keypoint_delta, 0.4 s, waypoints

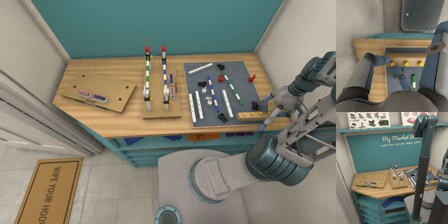R 485 606 352, 0 100 0, -75 0 67, 22, tips 0 -20 157, 124 0 138, 0 21 157, -124 0 138. Base. Camera 673, 0 87 50, 100 0 0

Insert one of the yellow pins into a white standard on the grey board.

R501502500502501497495500503t500500500i500500500m500501500r500500500 B501500500
